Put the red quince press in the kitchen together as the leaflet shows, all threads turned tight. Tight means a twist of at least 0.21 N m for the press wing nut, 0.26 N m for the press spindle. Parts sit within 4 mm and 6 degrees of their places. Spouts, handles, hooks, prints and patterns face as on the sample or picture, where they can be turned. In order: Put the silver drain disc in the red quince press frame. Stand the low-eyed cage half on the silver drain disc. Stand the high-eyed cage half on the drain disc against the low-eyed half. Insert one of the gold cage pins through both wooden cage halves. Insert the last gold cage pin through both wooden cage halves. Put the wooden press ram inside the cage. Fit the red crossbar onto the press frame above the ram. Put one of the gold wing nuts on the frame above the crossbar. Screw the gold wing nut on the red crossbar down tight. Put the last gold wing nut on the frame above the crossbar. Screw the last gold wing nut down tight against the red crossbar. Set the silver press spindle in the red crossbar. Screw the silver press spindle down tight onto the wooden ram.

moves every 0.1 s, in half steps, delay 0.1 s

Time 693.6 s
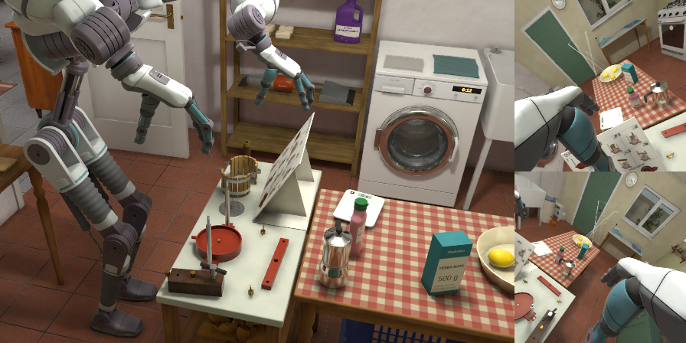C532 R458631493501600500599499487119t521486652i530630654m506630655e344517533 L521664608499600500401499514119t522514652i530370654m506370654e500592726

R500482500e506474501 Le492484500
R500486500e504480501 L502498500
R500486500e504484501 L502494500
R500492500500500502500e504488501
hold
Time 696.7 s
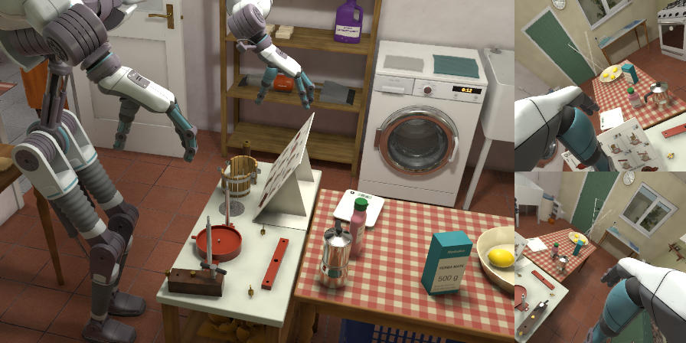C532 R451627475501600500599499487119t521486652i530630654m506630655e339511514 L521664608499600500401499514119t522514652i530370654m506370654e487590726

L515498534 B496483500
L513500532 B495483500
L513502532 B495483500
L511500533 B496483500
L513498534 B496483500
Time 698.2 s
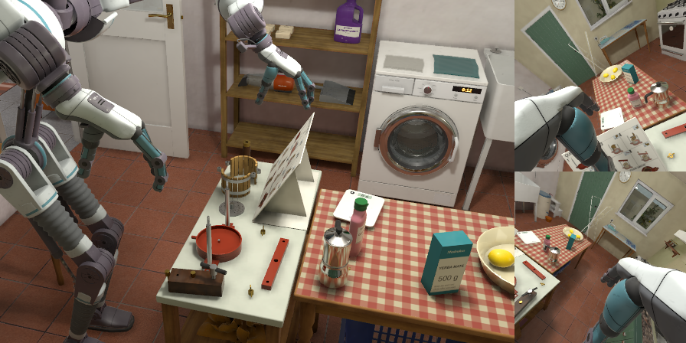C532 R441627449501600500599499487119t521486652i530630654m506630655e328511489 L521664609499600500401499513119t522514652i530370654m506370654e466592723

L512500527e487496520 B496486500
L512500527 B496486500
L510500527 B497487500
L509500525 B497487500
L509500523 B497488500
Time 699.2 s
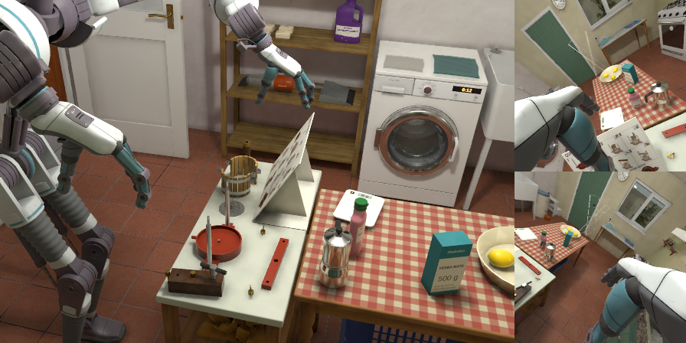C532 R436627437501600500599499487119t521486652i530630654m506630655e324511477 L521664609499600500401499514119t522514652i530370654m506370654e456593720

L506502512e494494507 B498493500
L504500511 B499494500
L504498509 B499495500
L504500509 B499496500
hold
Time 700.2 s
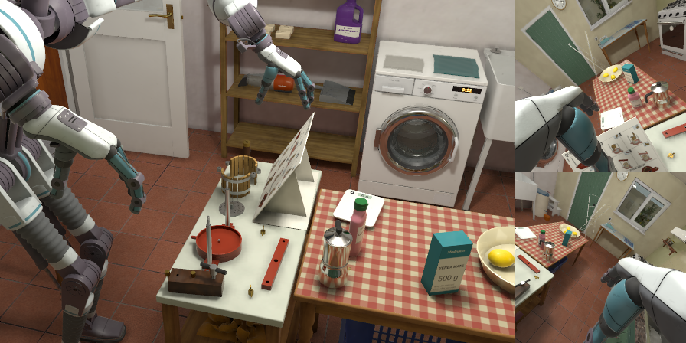C532 R434627434500600500599499487119t521486652i530630654m506630655e322511474 L521664609499600500401499514119t522514652i530370654m506370654e453592719

hold
R502500500
R504500501500500498500
R510500502501500494500
R514500503504502491500e493512486
R520502504505502489500e493514484
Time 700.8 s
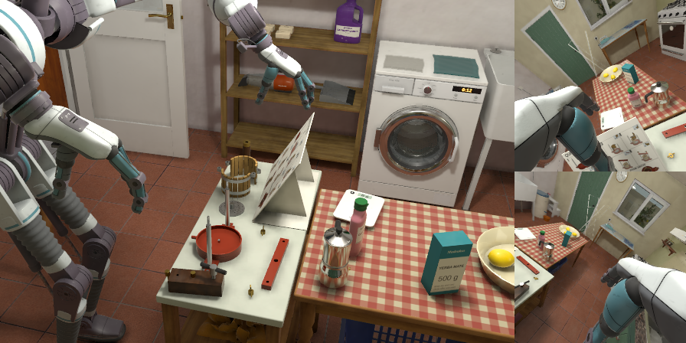C532 R436627435503600500599497487119t521486652i530630654m506630655e321513472 L521664609499600500401499514119t522514652i530370654m506370654e453592719

R523502505505502487500e490518479
R528502504506504483500e487524475
R530500503508506481500e484528470
R532502503508508481500e485532466
R536500502509508479500e484536464
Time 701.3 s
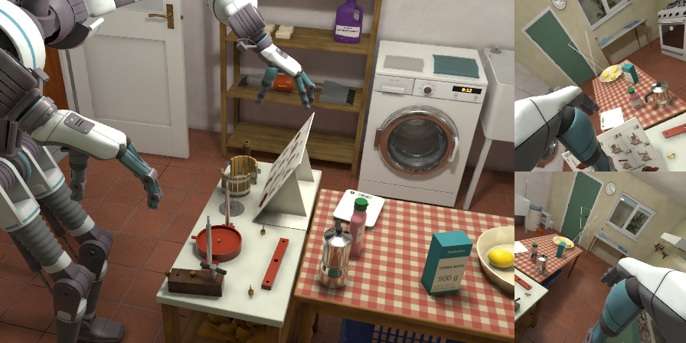C532 R444627436517598506597484483119t521486652i530630654m506630655e319519466 L521664609499600500401499514119t522514652i530370654m506370654e453592719

R537502500509510479500
R535504498509514479500
R535506498508516481500
R533510497510516484500
R531516497511518486500e488558454
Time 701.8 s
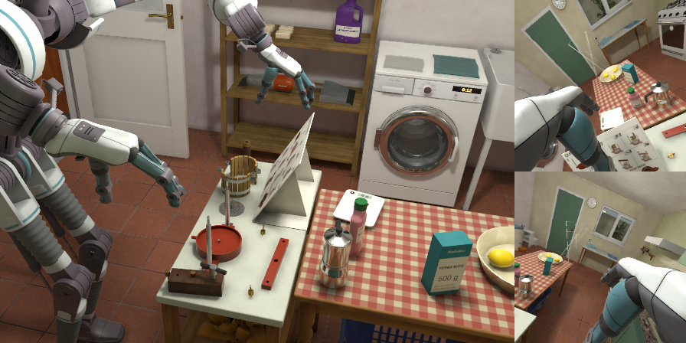C532 R454628436535593511590470470119t521486652i530630654m506630655e315531455 L521664609499600500401499514119t522514652i530370654m506370654e453592719

R528522496513520489500e486566452
R525530499516522493500e487574448
R521538505517520498500e493576449
R518544510516516502500e496578452
R515554516513512507500e499586451
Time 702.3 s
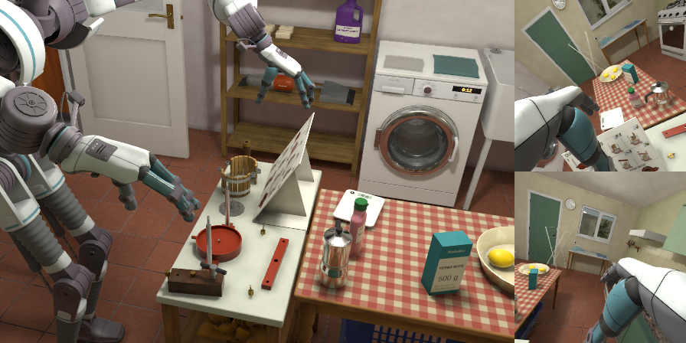C532 R461635436543589516582469451119t521486652i530630654m506630655e313548443 L521664609499600500401499514119t522514652i530370654m506370654e453592719

R510558519508506512500e500592453
R508558518501498515500e504594456
R509560516495488515500e509596459
R511556517489482514500e512590464
R511554523488478516500e519586469
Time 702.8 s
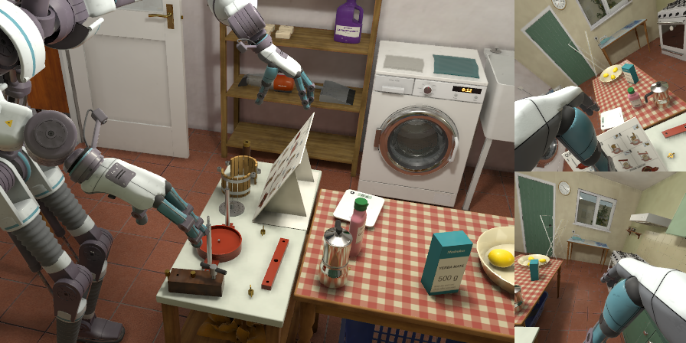C532 R463650441533593519585480451119t521486652i530630654m506630655e315573431 L521664609499600500401499514119t522514652i530370654m506370654e453592719

R514552530488474516500e525584473
R518550539488468516500e532582474
R521544546489466514500e538578478
R519540553489464512500e543576481
R520536558489460512500e549570484
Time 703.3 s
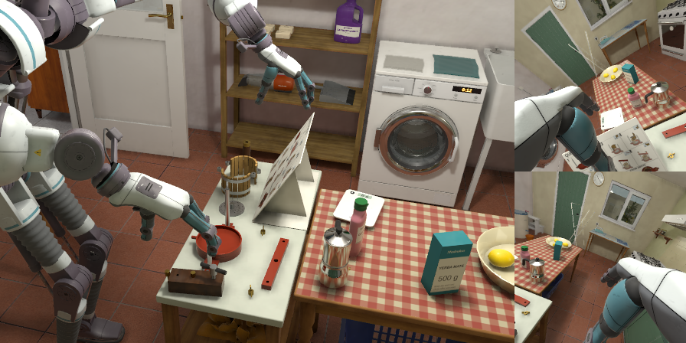C532 R467664450515598515597488477119t521486652i530630654m506630655e323594425 L521664609499600500401499514119t522514652i530370654m506370654e453592719

R521528560490458510500e550564487
R518530566492458510500e553560491
R520514566492458507500
R516516565494456507500
R519506564495456503500
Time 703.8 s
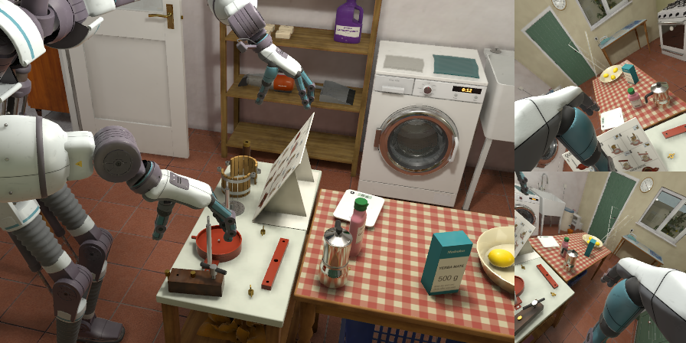C532 R472671467502600509599496516119t521486652i530630654m506630654e337609423 L521664609499600500401499513119t522514652i530370654m506370654e453592719

R517502563493458503500
R513502560494460501500e553532502
R512500556496462501500e551524503
R511496550496464499500e548520505
R510494545498468500500e540514503
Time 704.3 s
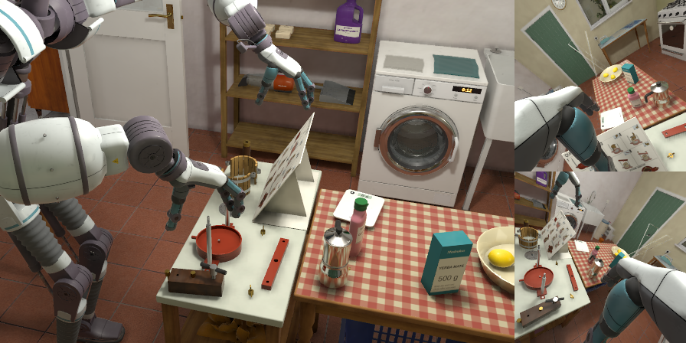C532 R475671482499600503586500551119t521486652i530630654m506630654e351617423 L521664609499600500401499514119t522514652i530370654m506370654e453592719

R507498541498470500500
R508494537498474498500
R506494530498478498500
R503496523498484500500
R502496517500488500500
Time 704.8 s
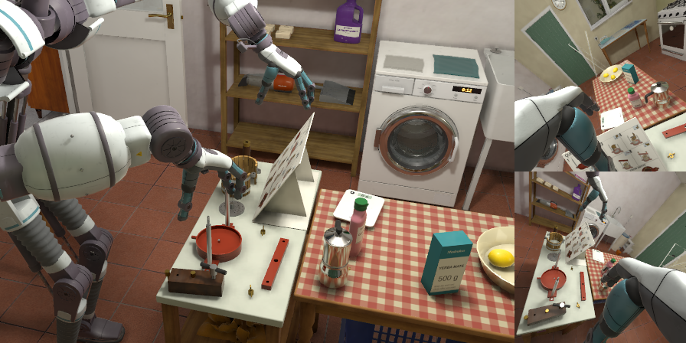C532 R477670492500600500571500570119t521486652i530630654m506630654e359620424 L521664609499600500401499514119t522514652i530370654m506370654e453592719

R503496513500492500500
hold
hold
hold
L492488500t500497501i500503501m500503500
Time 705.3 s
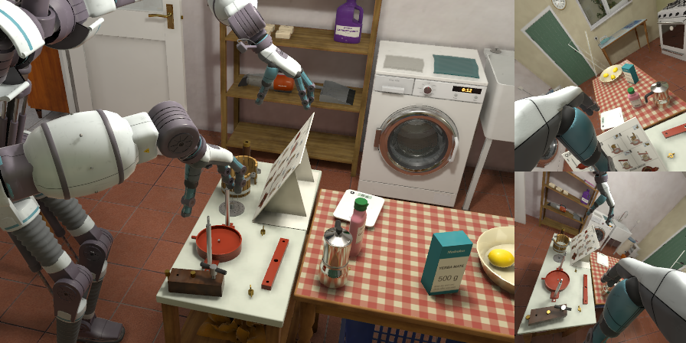C532 R478669494500600500568500574119t521486652i530630654m506630654e361621425 L521664609499600500401499514119t522514652i530370654m506370654e453592719

L484484500t500494501i500506501m500507500
L471508500t500491501i500509501m500510500
L461548500500504500500t500490500i500510500m500511500
L453584500500514500500t500489500i500510500m500511500e492536517
L449602499500522500500t500489500i500510500m500511500e489544520
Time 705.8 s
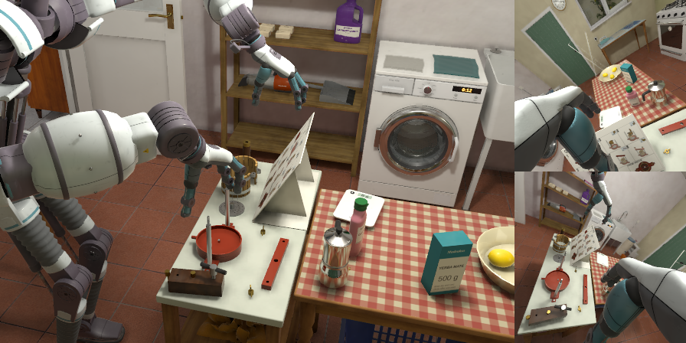C532 R478669494500600500568500573119t521486652i530630654m506630654e361621424 L515669609500600500401500516101t522503653i530382655m506381654e451596722

L449610501500526500500t500489500i500511500m500511500e487550522
L449614501498528500500t500489500i500511500m500511500e485554519
L447614498498528498500t500489500i500511500m500511500e486556517
L447614498498528498500t500489500i500511500m500511500e486558515
L449614499498528500500t500490500i500511500m500511500e487558511
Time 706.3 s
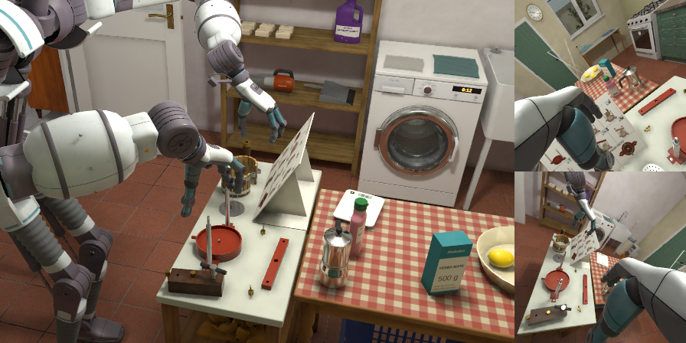C532 R478669494500600500568500573119t521486652i530630654m506630654e361620425 L501698608501600500408501539067t522486653i530399655m506398654e448610726

L451614499498528500500t500491500i500511500m500511500e490554510
L451614501498528500500t500491500i500511500m500511500e490556506
L451614501498526500500t500491500i500506500m500505500e491558502
L457612501498526500500t500497500i500501500m500501500e492558498
L463608500498526500500t500494499i500507499m500503499e493556492
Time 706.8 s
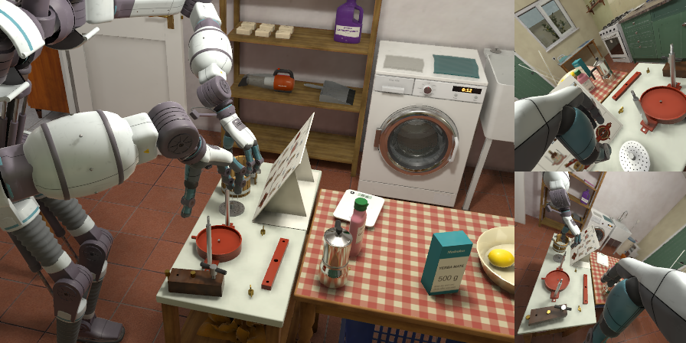C532 R478669494500600500568500573119t521486652i530630654m506630654e361621424 L488728608502600499420502561039t522472653i530413655m506413654e446625727

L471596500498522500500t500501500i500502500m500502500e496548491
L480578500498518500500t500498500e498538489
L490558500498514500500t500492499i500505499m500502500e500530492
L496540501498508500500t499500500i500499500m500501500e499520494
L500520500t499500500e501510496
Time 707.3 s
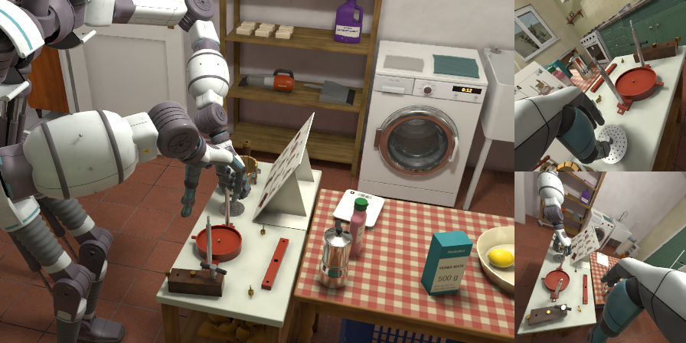C532 R478669494500600500568500573119t521486652i530630654m506630654e361621425 L482749608502600497432503573030t522467653i530418654m506415654e446634724

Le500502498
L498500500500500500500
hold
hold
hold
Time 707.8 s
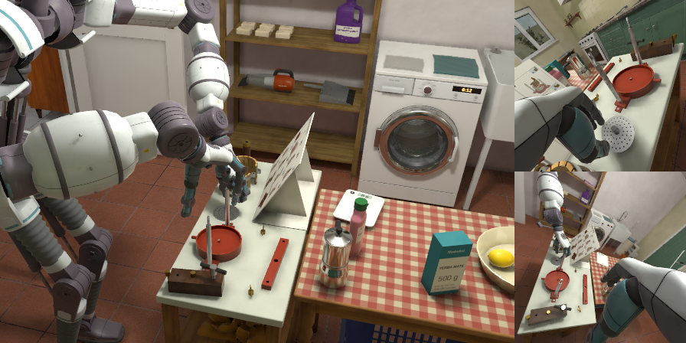C532 R478669494500600500568500573119t521486652i530630654m506630654e361621425 L482750608502600497433504574033t521469653i530415655m506415654e446634724

L500474500500504500500
L500450500502506500500
L499436496502512500500
L492444490502518500500
L487470483500518500500
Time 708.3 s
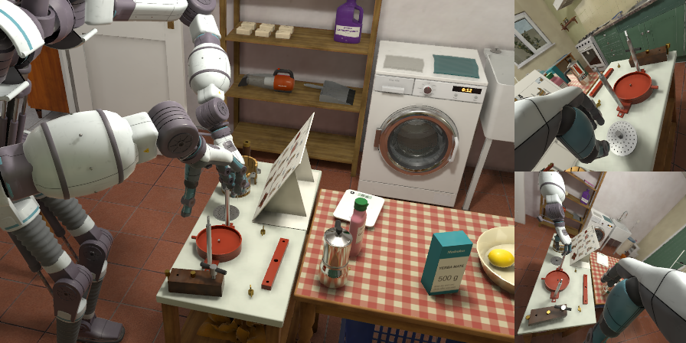C532 R478669494500600500568500573119t521486652i530630654m506630654e361621425 L481739607502600498439503579033t521469653i530415655m506415654e447624725

L483502476500516500500
L482538478502512502500
L488556481e514536472
L494558490500502500500e506540481
L497544497
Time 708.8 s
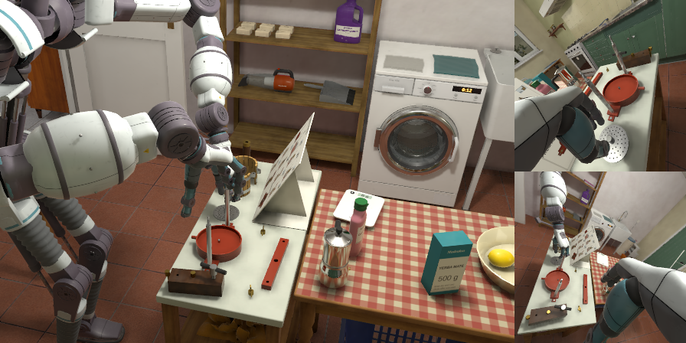C532 R478669494500600500568500573119t521486652i530630654m506630654e361621425 L478747602501600498447502584033t521469653i530415655m506415654e451629719

L498524500
L498508500
hold
hold
L502512500t500499500i500502500m500501500
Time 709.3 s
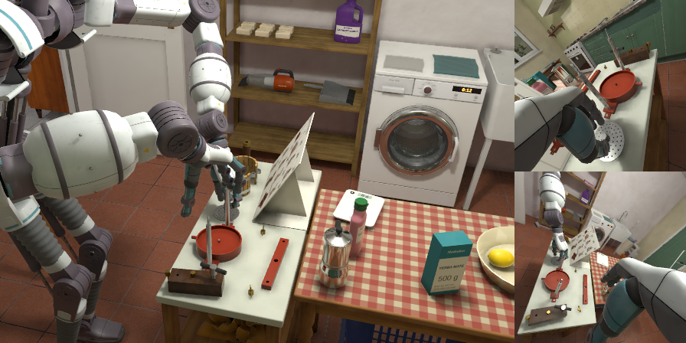C532 R478669494500600500568500573119t521486652i530630654m506630654e361621425 L478751602502600498446503584033t521469653i530415655m506415654e451632719

L502526500t500496500i500505500m500505500
L500534500i500505500
L500532500498500500500t500496500i500505500m500505500
L500520500t500497500i500505500m500505500
Lt500497500i500505500m500505500
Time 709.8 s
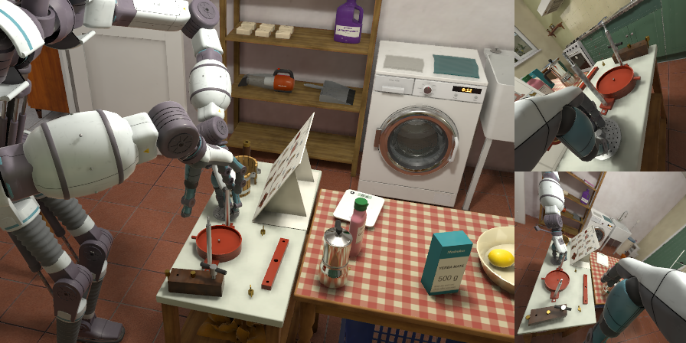C532 R478669494500600500568500573119t521486652i530630654m506630654e361621425 L478757602501600497446503584022t521464653i530422655m506422654e450637718

Lt500497500i500506500m500505500
Lt500497500i500506500m500505500
Lt500496500i500506500m500505500
Li500501499m500502500
Lt500496500m500499500
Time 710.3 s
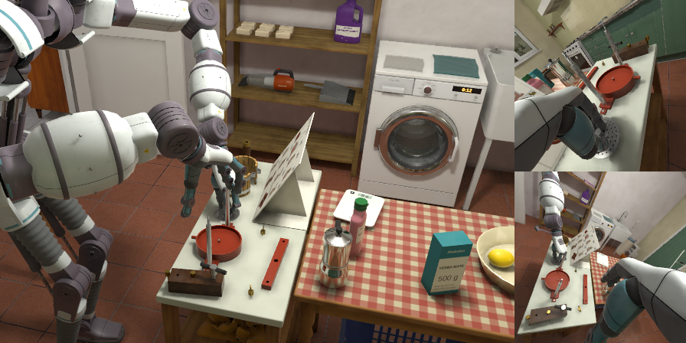C532 R478669494500600500568500573119t521486652i530630654m506630654e361621425 L478757602502600497446503584012t521461653i530428655m506428655e450637718

Lt500496501
Lt500496500
Lt500495500i500499500
Lt500493499
Lt500494500
Lt500495500
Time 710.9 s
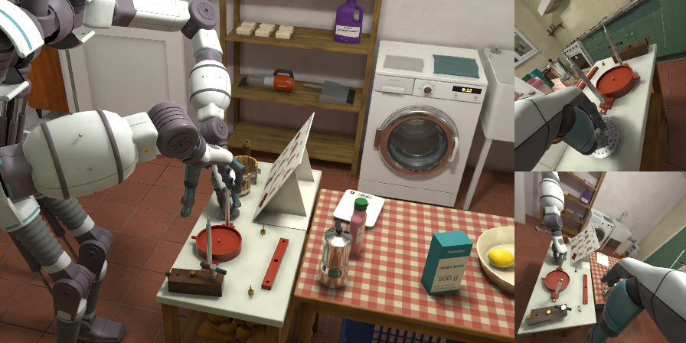C532 R478669494500600500568500573119t521486652i530630654m506630654e361621425 L478757602502600497446503584008t522455653i530426654m506426655e450637718

Lt500497499i500502500m500503499
Lt500494497i500506498m500505498
Lt500491496i500508497m500506497
hold
Lt500491497m500505498
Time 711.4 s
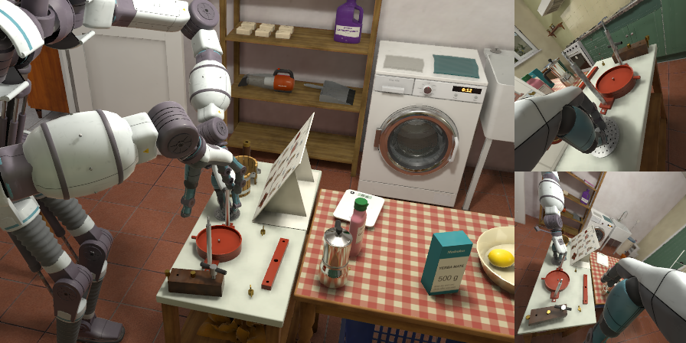C532 R478669494500600500568500573119t521486652i530630654m506630654e361621425 L478757602502600497446503584004t522452653i530428653m506426654e450637718

Li499505499
hold
hold
L500478500
L500450500e507458508
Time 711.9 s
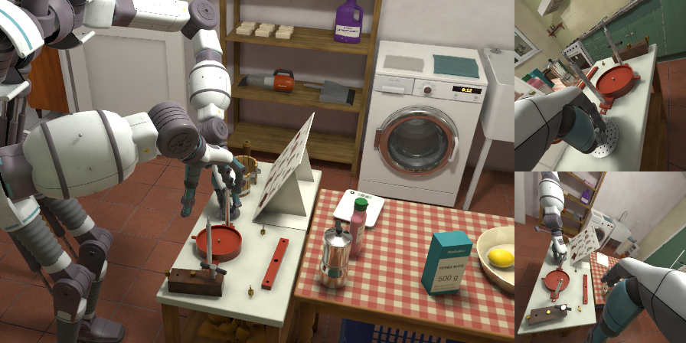C532 R478669494500600500568500573119t521486652i530630654m506630654e361621425 L478757602502600497446503584004t522452653i530429654m505426654e450637719

L502412500t500492498i500503499
L498390500t500491497i500504498
L491378494m501505498e504410517
L480380489m501506498e504412509
L466400480i500504499e501436506
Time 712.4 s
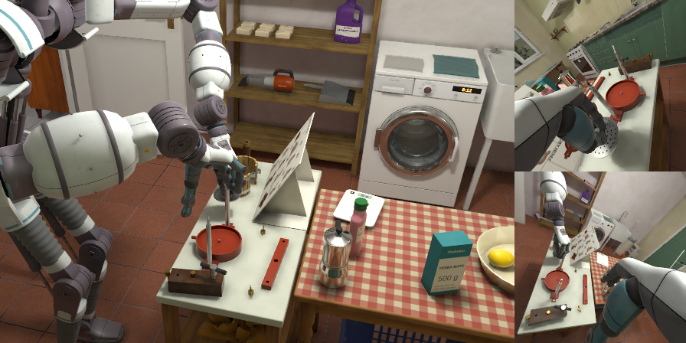C532 R478669494500600500568500573119t521486652i530630654m506630654e361621425 L477732601502600497447504584004t522452653i530429653m505426654e450617723

L451424471
L431462462
L420488454
L419514441e528552459
L428530435e535560442
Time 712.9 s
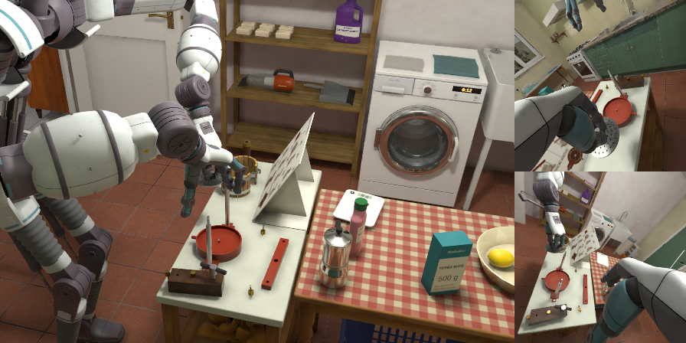C532 R478669494500600500568500573119t521486652i530630654m506630654e361621425 L460719592502600497446503584004t522452653i530429654m505427655e453619719

L456538429e540558431
L491538428e539548427
L533536423e540530421
L564538422e539520418
L580544426e534516421
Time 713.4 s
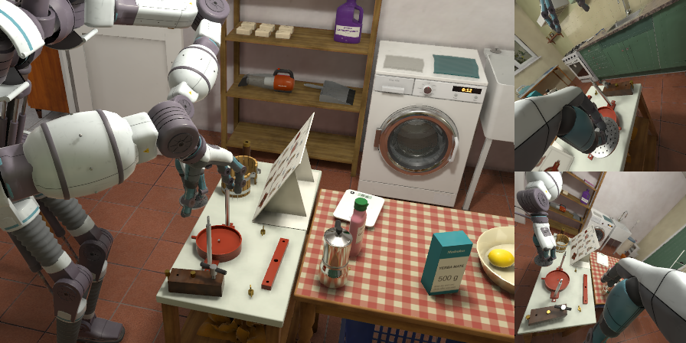C532 R478669494500600500568500573119t521486652i530630654m506630654e361621425 L458729573502600498446503584004t522452653i530429654m506427655e464630699

L580552434e527522426
L567558449e517528442
L546558467
L524550485
L511536496
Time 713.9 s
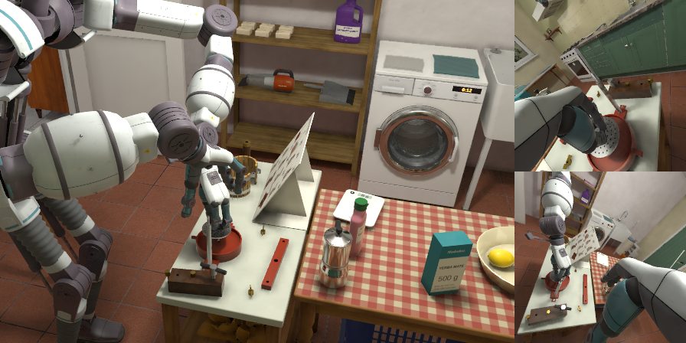C532 R478670494500600500568500573119t521486652i530630654m506630654e361621425 L474743559501600498447502584004t522452653i530429654m506427655e468637684

L502518500
L500506500
L500500500
hold
hold
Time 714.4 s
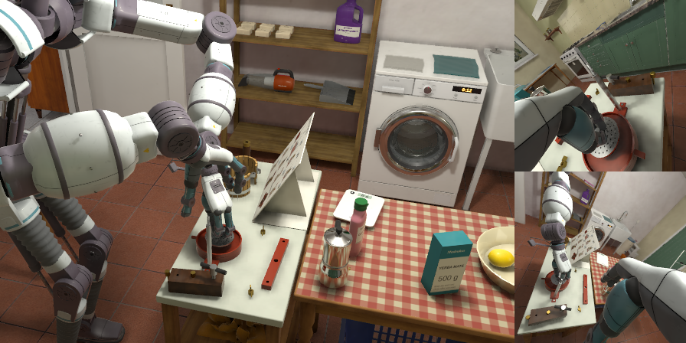C532 R478669494500600500568500573119t521486652i530630654m506630654e361621425 L475747559502600497446503584004t522452653i530429654m506427655e467639684

L498504502
L495508503500500498500
L495510503
L498510502500500498500
L500512500
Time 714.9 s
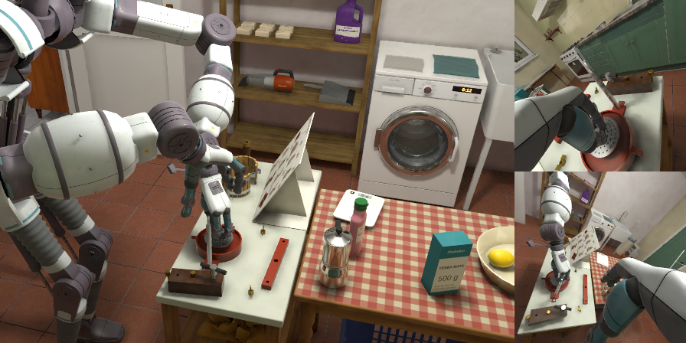C532 R478669494500600500568500573119t521486652i530630654m506630654e361621425 L474749559503600497446504584004t522452653i530429654m506427655e466641685

L500512500
L500512500
L500510500e501504496
L498510500e501504496
L500506500e498504498
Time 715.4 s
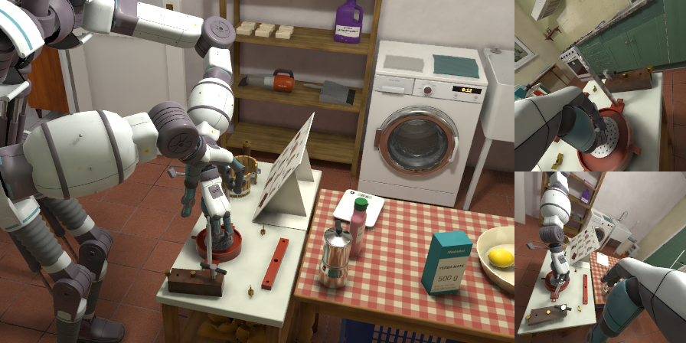C532 R478669494500600500568500573119t521486652i530630654m506630654e361621425 L474752559503600497446504584004t522452653i530429654m506427655e466643684

Le498502500
Lt499492497m501507497
hold
L500502500t499493498i499503499m501506498
Lt500497499i500501500m500502499
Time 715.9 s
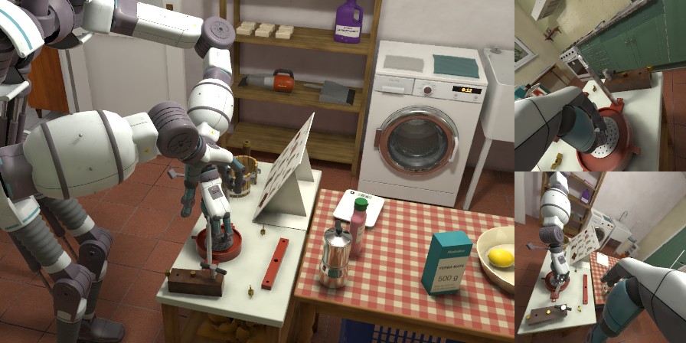C532 R478669494500600500568500573119t521486652i530630654m506630654e361621425 L474752559503600497446504584004t522453653i530429654m506427655e466643684

Lt500499500i500499500m499500500
Lt500501500m500499500
Li500499500m500499500
Lt500501500i500499500m500499500
Lt500503500i500497500m500498500
Lt500509500i500493500m500494499
Lt500511500i500491500
Lt500512501i500495501m500497500
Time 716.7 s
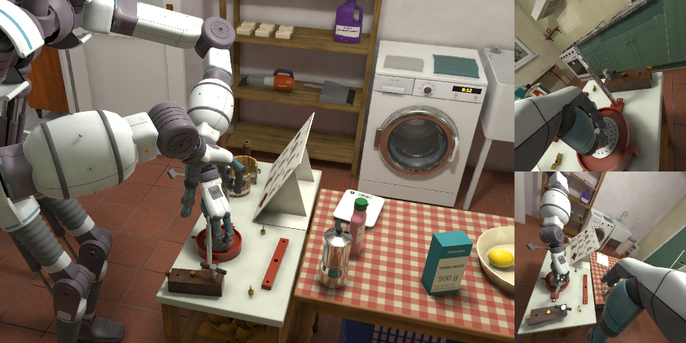C532 R478669494500600500568500573119t521486652i530630654m506630654e361621425 L474752559503600497446504584017t522458652i530422654m505420654e466643684

Lt500510501m500501500
Lt500508501i500502500
Li500502500
hold
Lt499503501
Lt499506501i500496500m500497500
L500484502t499507501i500495500m500495500
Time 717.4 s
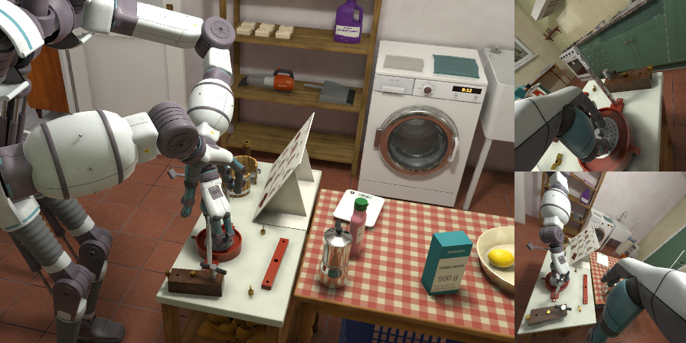C532 R478669494500600500568500573119t521486652i530630654m506630654e361621425 L474752559503600498446504584024t522466653i530421654m505421654e466643684

L500464502
L495444513t500501500e505458522
L482438533t501497500e500450537
L468444562t501496500e485456566
L454454586e470466590
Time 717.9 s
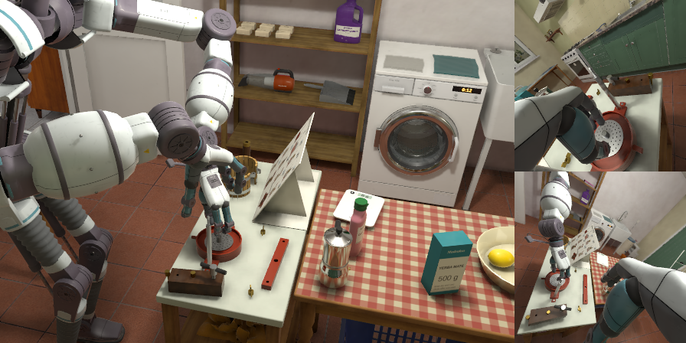C532 R478669494500600500568500573119t521486652i530630654m506630654e361621425 L472741564503600497446504584034t521470653i530416654m505416654e465634693

L446468603t500498500e454474605
L445476609e445476609
L449484611e437476609
L454488615502500502500
L468488618
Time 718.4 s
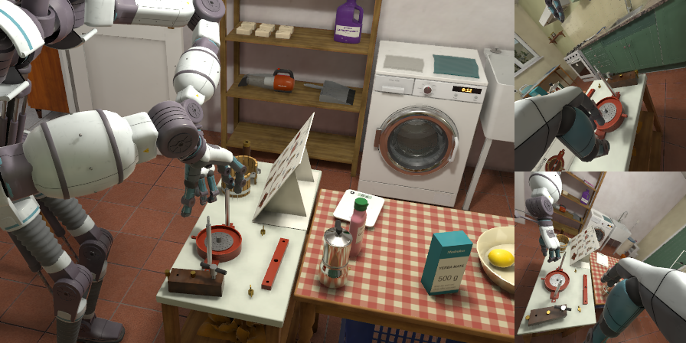C532 R478670494500600500568500573119t521486652i530630654m506630654e361621425 L458733591503600497446504584031t521468653i530416654m505416654e450628721

L483488621e413454604
L501490623e404454600
L520486621e395462593
L540488615e401470578
L556488609e410476562
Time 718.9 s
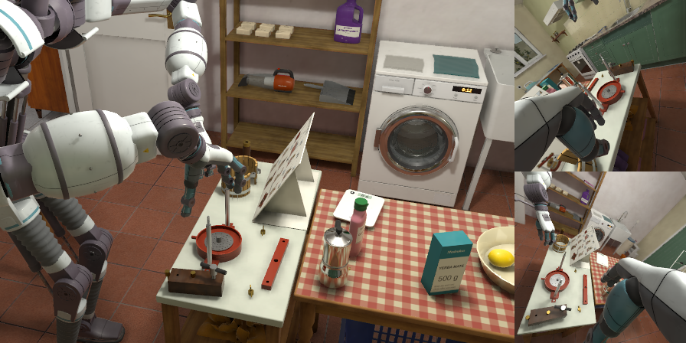C532 R478669494500600500568500573119t521486652i530630654m506630654e361621424 L458729623503600497447504584031t521468653i530416654m505416654e424619747

L569490604500500502500e428476546
L576492599e446478533
L577502595502498502500e460492522
L574508590e472496514
L557524574e488504506
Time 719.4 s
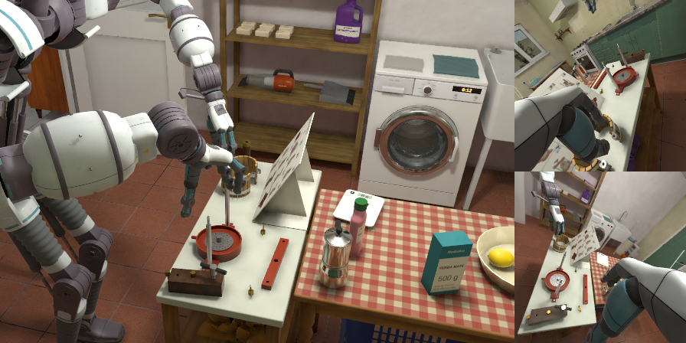C532 R478669494500600500568500573119t521486652i530630654m506630654e361621425 L476728649502600497446504584031t521468653i530416654m505416654e410615755

L543534555
L524538532
L513530515
L503520505
hold
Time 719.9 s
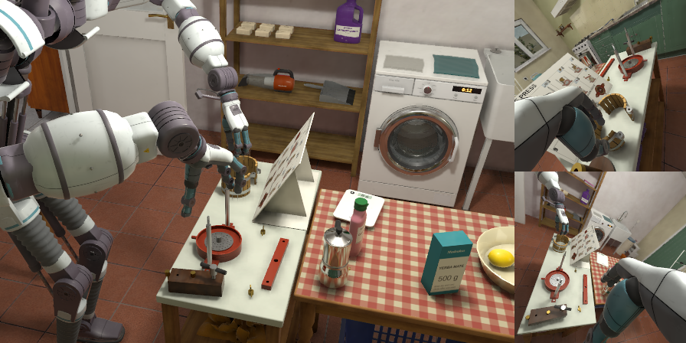C532 R478669494500600500568500573119t521486652i530630654m506630654e361621425 L484736659502600497446503584031t521468653i530416654m505416654e412617754

hold
hold
L500514500t500499500m500501500
L498530498t500495500i500504500m500504500
L498540498m500505500
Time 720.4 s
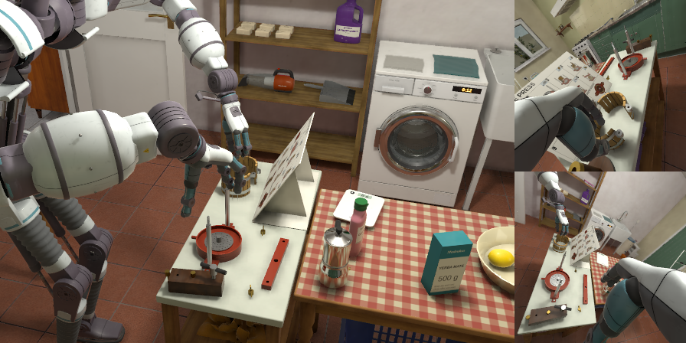C532 R478669494500600500568500573119t521486652i530630654m506630654e361621425 L484738660502600497446503584030t521467653i530417654m505416654e413618753

L500538500t500495500i500505500m500505500e506526493
L500524502t500495500i500505500m500505500
Lt500495500i500505500m500505500
L500500500t500495500i500505500m500505500
Lt500495500i500505500m500505500
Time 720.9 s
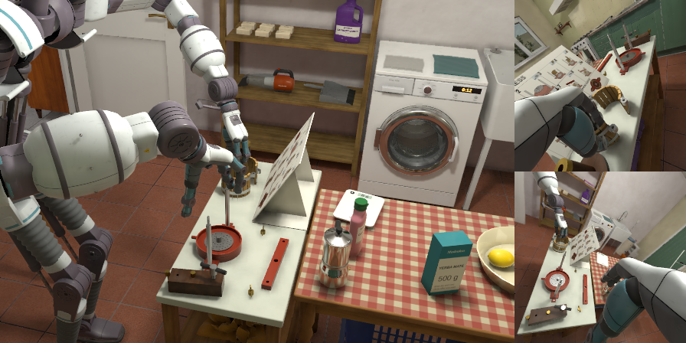C532 R478669494500600500568500573119t521486652i530630654m506630654e361620425 L484744660502600497446503584015t522459653i530424655m505424654e414621752

Lt500495500i500505500m500505500
Lt500495500i500505500m500505500
Lt500500499i500505500m501500500
Lt500494498i499503499m501502499
Lt501485494i499508496m501505497
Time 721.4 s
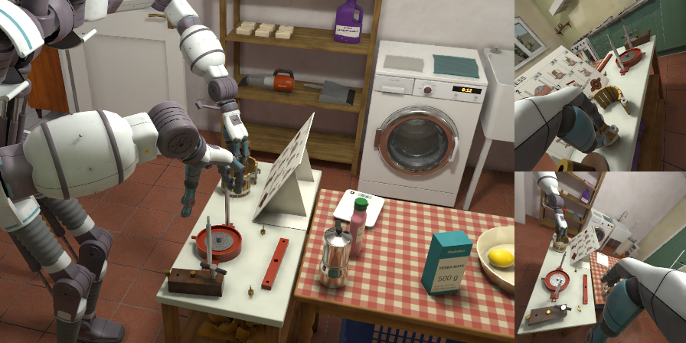C532 R478669494500600500568500573119t521486652i530630654m506630654e361620425 L484744659502600497446503584007t522456654i530430655m506428655e414621752

Lt502475491i499513494m500508496
Lt503475491i500514494
hold
Lt503477491
hold
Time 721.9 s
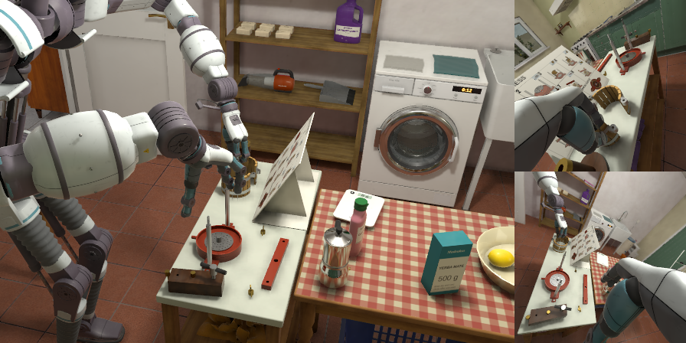C532 R478669494500600500568500573119t521486652i530630654m506630654e361620425 L484744660502600497446503584003t522453653i530430654m506429654e414621752

L500496500
L500478498
L501456496
L497424487
L494400474
L492390453
